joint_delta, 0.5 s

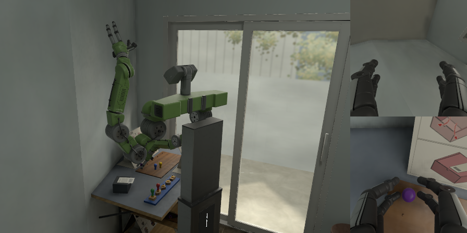R joints 3 17 36 21 45 -59 50, 679 -132 42, 44 35 -83, 63 -78 0, 37, tips 19 -26 147, 18 26 147, -18 26 147, -18 -26 147. L joints 85 47 87 63 -99 51 -135, 262 287 1101, 66 -31 68, 26 -76 -60, 126, tips 18 74 147, 18 -74 147, -18 -74 147, -18 74 147. Torso joints 816. Base. Camera -1061 1103 1099, 70 -66 -28, -68 -73 2

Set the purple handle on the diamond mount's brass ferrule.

R499501500499500500501488t499508502i500496501m500496501r500504501 Li500500500m500500500r500500500 B500500500
